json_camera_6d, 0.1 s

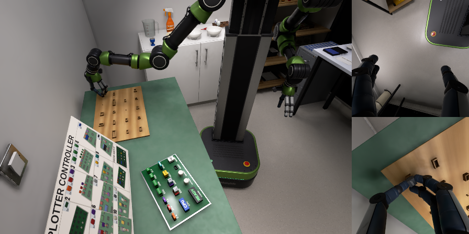R -453 -143 1213, 19 77 60, 96 -2 -28, 3, tips 0 -11 145, 12 15 147, -12 4 145. L 601 -41 1111, -1 93 38, 15 -37 92, 126, tips 0 75 145, 12 -74 147, -12 -74 147. Base. Camera 1594, -4 -72 -69
{"right": {"position": [-0.453, -0.143, 1.213], "rotation": [0.210, -0.633, 0.745, 0.959, -0.015, -0.284], "gripper": 0.003, "thumb": [0.000, -0.011, 0.145], "index": [0.012, 0.015, 0.147], "middle": [-0.012, 0.004, 0.145]}, "left": {"position": [0.601, -0.041, 1.111], "rotation": [-0.989, -0.064, 0.131, 0.146, -0.373, 0.916], "gripper": 0.126, "thumb": [0.000, 0.075, 0.145], "index": [0.012, -0.074, 0.147], "middle": [-0.012, -0.074, 0.147]}, "base": [0.000, 0.000, 0.000]}

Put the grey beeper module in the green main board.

{"right": {"position": [-0.453, -0.149, 1.207], "rotation": [0.210, -0.633, 0.745, 0.959, -0.015, -0.284], "gripper": 0.000, "thumb": [0.000, 0.007, 0.136], "index": [0.012, -0.004, 0.139], "middle": [-0.012, -0.007, 0.140]}, "left": {"position": [0.601, -0.041, 1.111], "rotation": [-0.989, -0.064, 0.131, 0.146, -0.375, 0.916], "gripper": 0.126, "thumb": [0.000, 0.075, 0.145], "index": [0.012, -0.074, 0.147], "middle": [-0.012, -0.074, 0.147]}, "base": [0.000, 0.000, 0.000]}
